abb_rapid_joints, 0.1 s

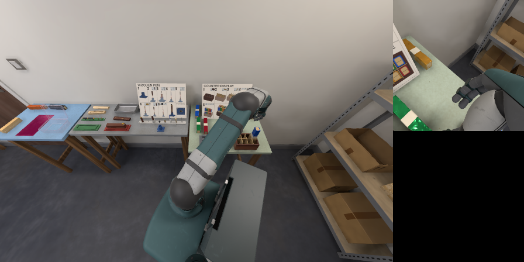R joints 105 53 69 34 45, -89 -679 188, 43 -4 -90, -74 -58 -33, 47, tips 15 15 125, 23 78 125, 6 78 125. Torso joints 708. Base. Head -64 50. Camera -26 104 855, 28 -58 -77, -90 -44 0
MoveAbsJ [105.2,53.0,69.3,34.2,45.1], vmax, fine, tool0;
g_MoveTo 47.4;
Set_thumb [14.9,15.1,124.7];
Set_index [23.5,77.5,125.5];
Set_middle [6.4,77.6,125.2];
Set_torso [708.0];
Set_base [0.0,0.0,0.0];
Set_head [-64.0,50.1];

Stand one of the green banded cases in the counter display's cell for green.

MoveAbsJ [105.3,53.1,69.1,34.3,45.0], vmax, fine, tool0;
g_MoveTo 47.3;
Set_thumb [15.0,15.0,124.7];
Set_middle [6.4,78.1,125.2];
Set_base [34.8,-0.7,-2.3];
